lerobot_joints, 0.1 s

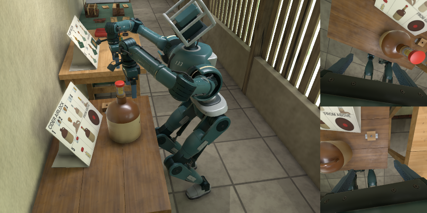R joints 119 55 -94 108 -68 104 -125, 402 -246 334, -1 0 -100, 0 -100 0, 110. L joints 123 41 -91 101 118 -105 63, 404 168 388, 1 -1 -100, 0 -100 1, 110. Torso joints 259. Base. Camera 595 1160 1006, -26 -77 -58, -95 32 -1
{"right_j1.pos": 118.5, "right_j2.pos": 55.2, "right_j3.pos": -93.9, "right_j4.pos": 107.9, "right_j5.pos": -67.9, "right_j6.pos": 103.6, "right_j7.pos": -125.0, "right_grip.pos": 100, "left_j1.pos": 122.6, "left_j2.pos": 41.1, "left_j3.pos": -90.6, "left_j4.pos": 100.7, "left_j5.pos": 118.4, "left_j6.pos": -104.7, "left_j7.pos": 63.2, "left_grip.pos": 100, "t1.pos": 259.5, "forward.pos": 0.0, "left.pos": 0.0, "turn_left.pos": 0.0}

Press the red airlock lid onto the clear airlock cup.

{"right_j1.pos": 118.5, "right_j2.pos": 55.2, "right_j3.pos": -93.9, "right_j4.pos": 107.9, "right_j5.pos": -68.0, "right_j6.pos": 103.6, "right_j7.pos": -125.0, "right_grip.pos": 100, "left_j1.pos": 122.5, "left_j2.pos": 41.7, "left_j3.pos": -90.6, "left_j4.pos": 100.9, "left_j5.pos": 118.3, "left_j6.pos": -105.1, "left_j7.pos": 62.9, "left_grip.pos": 100, "t1.pos": 259.5, "forward.pos": 0.2, "left.pos": 0.1, "turn_left.pos": 0.0}
